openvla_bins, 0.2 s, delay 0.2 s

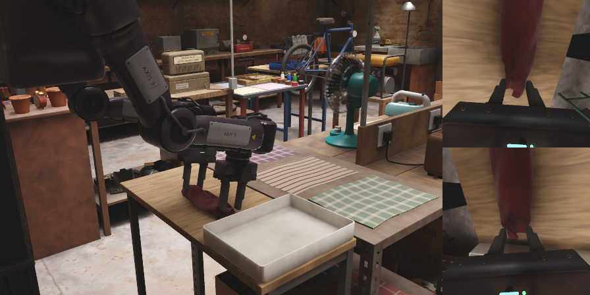R 25 155 1115, -14 98 17, 80 1 60, 40. L -85 113 1260, -14 97 18, -80 0 -61, 40. Base. Camera 526, -3 -95 -30

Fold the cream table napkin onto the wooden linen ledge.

130 125 129 141 133 110 112 130 124 129 141 134 109 111 128 128 128
